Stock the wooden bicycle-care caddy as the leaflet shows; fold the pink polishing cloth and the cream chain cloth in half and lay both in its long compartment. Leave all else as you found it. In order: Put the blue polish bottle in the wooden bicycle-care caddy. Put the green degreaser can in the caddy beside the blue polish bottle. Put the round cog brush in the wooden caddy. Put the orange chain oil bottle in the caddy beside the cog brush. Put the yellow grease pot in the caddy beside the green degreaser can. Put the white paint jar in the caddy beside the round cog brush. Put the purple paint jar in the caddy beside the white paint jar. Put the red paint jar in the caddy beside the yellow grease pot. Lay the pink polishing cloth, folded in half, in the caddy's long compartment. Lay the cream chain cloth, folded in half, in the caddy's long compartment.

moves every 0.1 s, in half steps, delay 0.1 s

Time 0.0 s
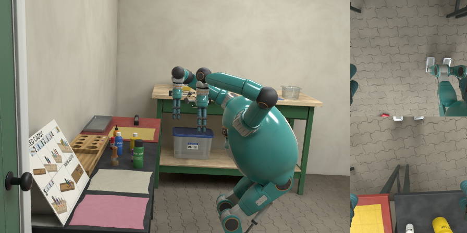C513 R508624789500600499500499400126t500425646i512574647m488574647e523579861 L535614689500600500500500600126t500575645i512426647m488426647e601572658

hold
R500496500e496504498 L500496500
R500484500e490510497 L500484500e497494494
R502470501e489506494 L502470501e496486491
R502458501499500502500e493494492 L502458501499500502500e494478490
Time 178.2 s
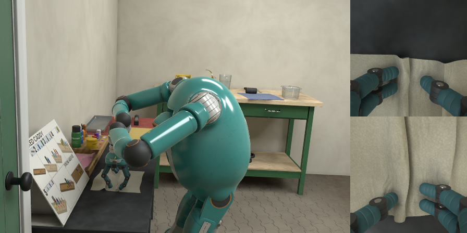C513 R448668676500600500400500503028t500477645i512522646m488522646e440606749 L447668629500600500400500503028t500524645i512479646m488478646e473609559

Rt500488502m500506501 Lt500504501i500490502m500495501
Rt500489502m500506501
Rt500498500i500501500m500501500 Lt500501501i500497501m500499501
Rt500512497i500491498m500490498 L503506499t500489497i500508498m500508498
Rt500525491i500481494m500480494 Lt500476490i500518494m500518494
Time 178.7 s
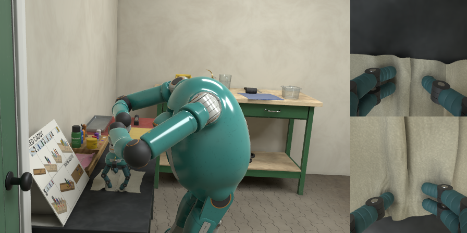C513 R448668676500600500400500503034t500473645i512524647m488525647e440606749 L447668629500600500400500503031t500525645i512477646m488476646e473609559

Rt500535483i500473489m500472489 Lt500467484i500526490m500526490
Rt500527486i500478491m500475490 Lt500475487i500524491m500522491
R500502500t500512495i500488496m500487495 L500502500t500488495i500514496m500513496
R500504500t500505500i500493499m500493499 Lt500493498i500508498m500509498
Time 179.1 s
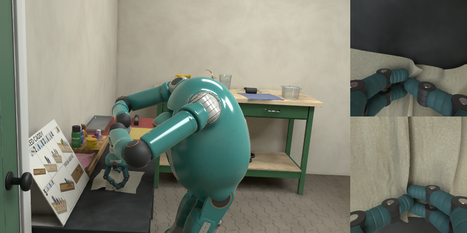C513 R448669676500600500400500503000t500497637i512507641m488507641e440606749 L448669629501600500400501503000t500503637i512493641m488492641e473609559

R500506500t500501502i500496500m500496500 L501506498t500498501i500504500m500505500
R499508502t500497503i500499501m500499501 Lt500501503i500501501m500502501
R501510503t500495504i500501502m500501502 L501508498t500504503i500499501m500500501
Rt500494504i500502502m500502502 Lt500505504i500498502m500499501
Rt500493504i500503502m500503502 Lt500505503m500498501
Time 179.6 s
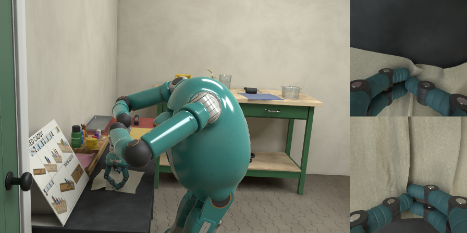C513 R448669675500600500400500503000t500496640i512507643m488506643e440606749 L447668629500600500400500503000t500505640i512493644m488492644e473609559

R499508502m500503502 Li500497502
Rt500494503i500505502m500505502 Lt500506503i500495502m500496502
Rt500492503i500507503m500508503 Lt500508504i500493503m500494503
Ri500508503m500509503 Lt500509504i500492503m500493503
Rt500490504i500509503m500510503 Lt500510504i500491503m500492503
R499508502t500489505i500511504m500511504 L499508497t500512504i500490503m500491503
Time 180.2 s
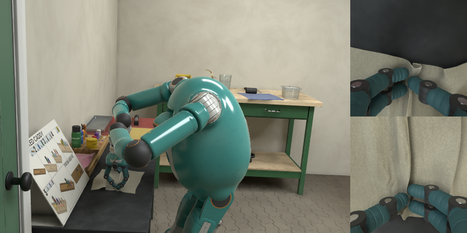C513 R448669675500600500400500503000t500491642i512508644m488507644e440606749 L448668629500600500400500503000t500508642i512492644m488491644e473609559

Rt500488505i500512504m500512504 Lt500513504i500489503m500490503
Rt500487505i500512504m500512504 L501508498t500512504i500489503m500490504
Rt500486505i500512504m500512504 Lt500511504i500489504
Rt500498503i500501503m500501503 Lt500501502i500499502m500500502
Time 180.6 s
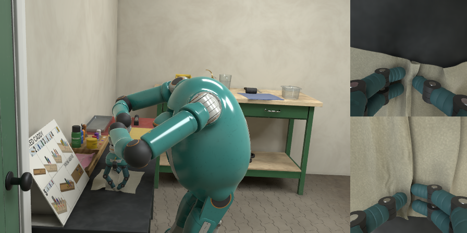C513 R448669675500600500400500503006t500489644i512512645m488512645e440606749 L447668629500600500400500503009t500514644i512487645m488487646e473609559

R499508502t500501502i500499502m500499502 L501508498t500498501i500502501m500503501
Rt500502501i500497501m500497501 Lt500496501i500503501m500504501
R501508503t500504500i500495500m500495500 L501508498t500495500i500504500m500505500
Rt500500501i500495500m500495500 L501508498t500500499i500505500m500506500
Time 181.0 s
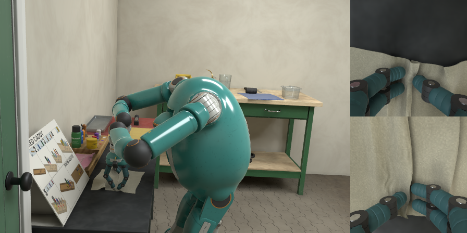C513 R448668675500600500400500503005t500489646i512511647m488511647e440606749 L448668629500600500400500503008t500514646i512488647m488488647e473609559

R501508503t500499500i500494500m500494500 L501508498t500500499i500506500m500501499
R502508501t500503499i500497499m500497499 L501506498i500505500m500501499
Rt500508497i500494497m500495497 Li500505500
Rt500511496i500492497m500493497 Lt500497499i500502499m500503499
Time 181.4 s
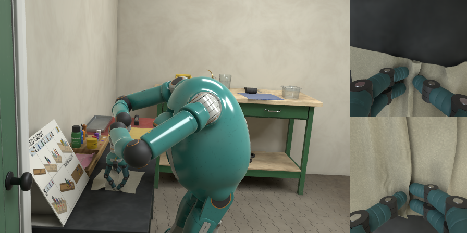C513 R448668675500600500400500503000t500491645i512509647m488507646e440606749 L448668629501600500400501503006t500514645i512492647m488489647e473609559

R503506502t500510496i500492497m500493497 Lt500493497i500505497m500506498
L496506500t500490496i500507496m500508497
R502506501
R502508501 L498504499t500495498
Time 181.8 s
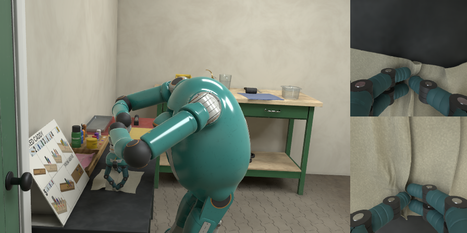C513 R448668676500600500400500503000t500493645i512506646m488507646e440606749 L448668628501600500400501503000t500508643i512495645m488493645e473609559

L498506499
Lm500505498
hold
R500510500 L498508499
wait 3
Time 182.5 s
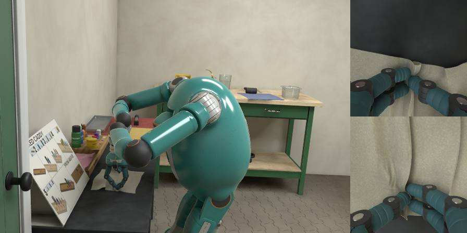C513 R448668676500600500400500503000t500493645i512506646m488507646e440606749 L448668629501600500400501503000t500508643i512495645m488494645e473609559

R502494501 L497492501
R502480501 L499478502
R498466499 L499464502
R500462500 L502460501
R501464498 L502466501i500503500
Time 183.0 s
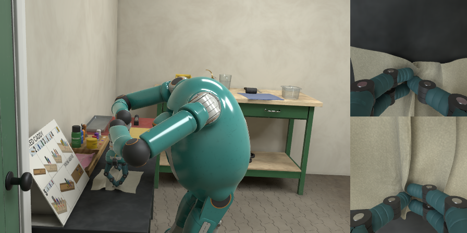C513 R448664676500600500400500503000t500494645i512506646m488507646e439604749 L447664629500600500400500503000t500507643i512498644m488495645e472607559

R501474498501498498500 L500476500500500500500
R500486500 L500486500t500496499
hold
Lm500505499
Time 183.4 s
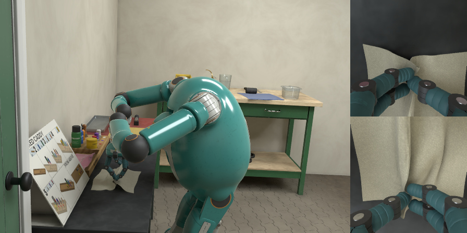C513 R448658675501600501400501502000t500494645i512506646m488507646e438601749 L448658629500600500400500503000t500507643i512499645m488495645e471604558

L500502500t500495498
Li500503498
Lm500506498
hold
R500502500 Li500503499
L500502500
hold
Lt500494498
hold
R501486498 L500486500
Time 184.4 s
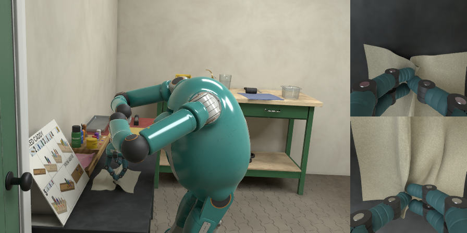C513 R448658675501600501400501502000t500494645i512506646m488507646e438601749 L448658629500600500400500503000t500507644i512499645m488495646e471604558

R501460498 L500460500i500504498
R500434500499498502500 L500436500500498500500t500494497
R499420502 L500420500e481442497
R499412502500498500500 L501412503500498500500e477424499
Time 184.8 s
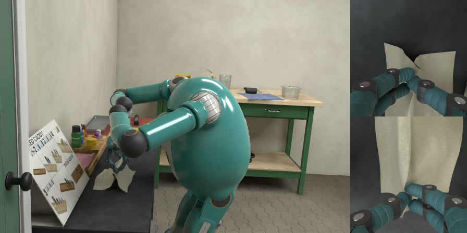C513 R448648675500600500400500501000t500494645i512506646m488507646e437597748 L448648629500600500400500502000t500507644i512499645m488495646e470600558

R497410505e490436501 L497410505498498499500e478426505
R483418520e498416522 L483418520498498499500e470422524
R460432543500498500500e512426551 L460432543496498500500i500504499e458428551
R441448562e525454568 L442450565493498500500e448432576
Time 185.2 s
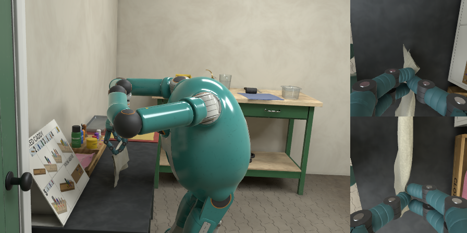C513 R445630678499600500400499501000t500494645i512506646m488507646e435582750 L445629632500600499400500500000t500507644i512499644m488495646e464584560

R429460573 L430460576491500499500e448446592
R426468578 L425468580493500500500m500507497e455450599
R426472578501500498500 L426472578493500500500e463450602
R427476577 L426476578492500502500e471460605
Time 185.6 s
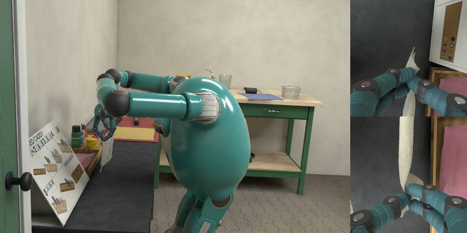C513 R428620696500600500400500500000t500494645i512506646m488507646e443573768 L427620650501600492400501500000t500507644i512500645m488495646e452568585

R431490574 L429490578492500502500
R436500570 L435502572494500501500
R442512565 L440512564494502501500
R452520552500502500500 L451520554496502502500
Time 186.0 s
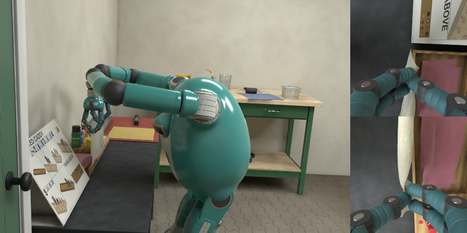C513 R416619710500600500400500500000t500494645i512506646m488507646e447573775 L415619664501599487400501500000t500507644i512500645m488495646e448566602

R462520540 L462522544496500502500
R475516527 L474516526
L489508510
hold
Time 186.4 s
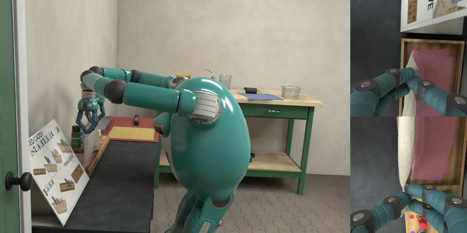C513 R408623718500600500400500501000t500494645i512506646m488507646e450574778 L408623672501599485400501500000t500507644i512500645m488495646e448568619

R501500498
hold
hold
hold
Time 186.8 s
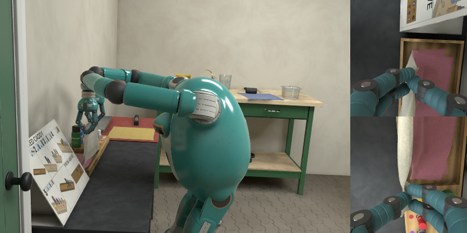C513 R408623718500600500400500501000t500494645i512506646m488507646e450574778 L408623672500599485400500500000t500507644i512500645m488495646e448568618

L500500500
hold
hold
hold
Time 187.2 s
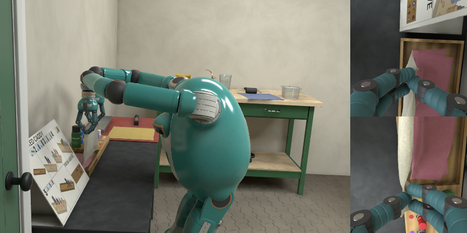C513 R408623718500600500400500501000t500494645i512506646m488507646e450574778 L408623672500599485400500500000t500507644i512500645m488495646e448568618

hold
hold
hold
hold
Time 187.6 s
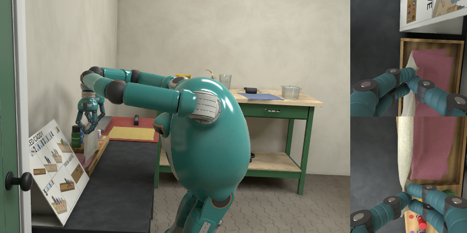C513 R408623718500600500400500501000t500494645i512506646m488507646e450574778 L408623672500599485400500500000t500507644i512500645m488495646e448568618

hold
hold
R496516495 L497518498499500502500
R494532491 L493534493497500501500
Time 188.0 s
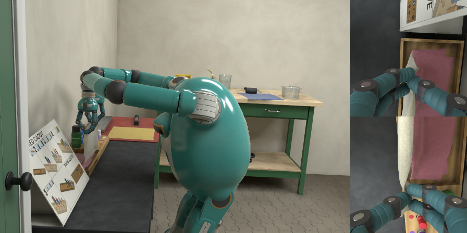C513 R408624718500600500400500501000t500494645i512506646m488507646e450575778 L407624672500599485400500500000t500507644i512500645m488495646e448568618

R492540490500498500500 L491540492
R487536494 L486536496497500501500
R483532496 L482534498
R481530500 L481530500
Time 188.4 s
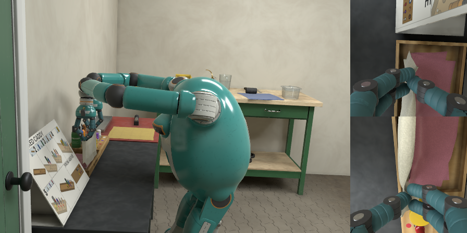C513 R406631716500600500400500500000t500494645i512506646m488507646e449578777 L405632670500599483400500501000t500507644i512500645m488495646e448572619

R483528501 L483526501
R489526498 L490526501499500502500
R507522500 L507522500
R523516501e510498511 L524516499
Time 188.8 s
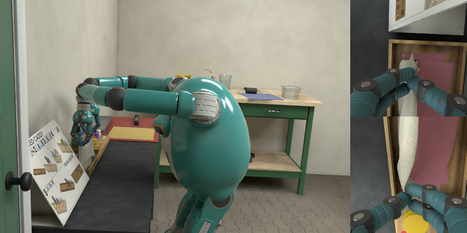C513 R403637716500600500400500500000t500494645i512506646m488507646e448581775 L402637670499598482400499500000t500507644i512500645m488495646e449575622

R531512501 L530512498
R527508498 L527510498
R516508501 L516508501
L504502500
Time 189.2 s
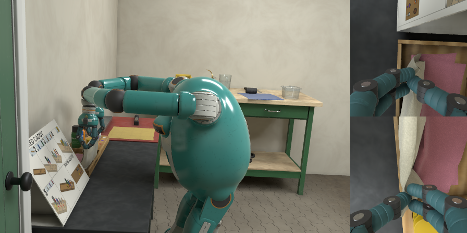C513 R409640716500600500400500500000t500494645i512506646m488507646e450581778 L408640670499598482400499500000t500507644i512500645m488495646e448576618

hold
hold
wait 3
L500498500
hold
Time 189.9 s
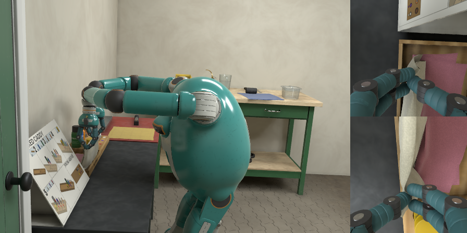C513 R409640716500600500400500500000t500494645i512506646m488507646e450581778 L408640670499598482400499500000t500507644i512500645m488495646e448576618

hold
hold
R483504501501500503500 L481504500499500502500
R465510499500502507500 L462510499497500505500
R455514500500502512500 L454514501496500509500
